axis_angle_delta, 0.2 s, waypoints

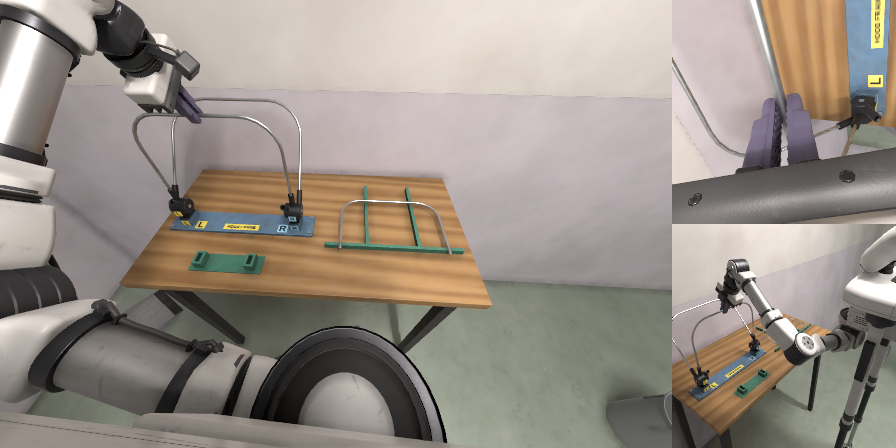R 692 342 344, 49 2 -87, -87 -3 -49, 7. Base. Camera 247 7 549, 65 6 -76, 9 -100 0

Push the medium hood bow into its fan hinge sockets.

position: 0.6 0.0 -0.1; rotation: -0.10 0.97 -0.24 0.1; gripper: 0.0
base: 0.0 0.0 0.0
